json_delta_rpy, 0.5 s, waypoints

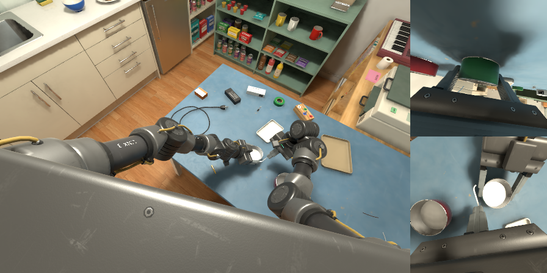R 499 -202 85, -16 28 -95, 68 72 10, 0. L 518 -138 26, 35 -68 -64, 89 45 0, 78. Base. Camera 114 15 843, 48 12 -87, 24 -97 0

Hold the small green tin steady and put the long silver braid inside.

{"right": {"position": {"x": 21.5, "y": 58.8, "z": -6.6}, "rotation": {"roll": 1.3, "pitch": 1.2, "yaw": -2.3}}, "left": {"position": {"x": 0.0, "y": 0.0, "z": -1.1}, "grip": 0.65}}
